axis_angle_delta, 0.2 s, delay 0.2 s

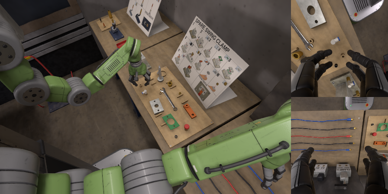R 561 -320 270, 0 0 -100, 0 100 0, 126, tips 18 -74 147, 18 74 147, -18 74 147, -18 -74 147. L 462 265 76, 1 0 -100, -86 51 0, 38, tips 18 27 147, 18 -27 147, -18 -27 146, -18 27 147. Base. Camera 299 -316 817, 15 53 -83, 88 -46 -14

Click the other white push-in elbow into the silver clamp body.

right position: 0.0 0.0 0.0
left position: -0.7 -2.3 0.0; rotation: -0.01 0.01 1.00 27.0; gripper: 3.8; thumb: 0.0 0.0 0.0; index: 0.0 0.0 0.0; middle: 0.0 0.0 0.0; ring: 0.0 0.0 0.0
base: 0.0 0.0 0.0
